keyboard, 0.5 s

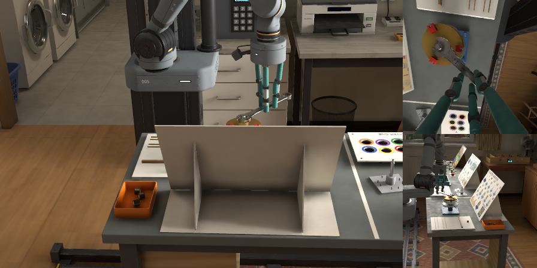R 171 653 1495, 1 100 0, -70 0 71, 30. Base. Camera 1593, -2 45 90, 100 4 0

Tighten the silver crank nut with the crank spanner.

> d17 s27 e18 x30
